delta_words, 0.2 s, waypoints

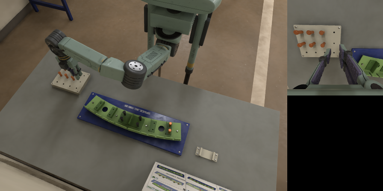R -386 855 625, 1 100 0, 94 -1 -34, 24. Base. Camera 1823, -3 87 50, 100 3 0

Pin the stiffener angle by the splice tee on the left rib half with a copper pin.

R left 37 down 14 away 20 tipleft 1 B500500500
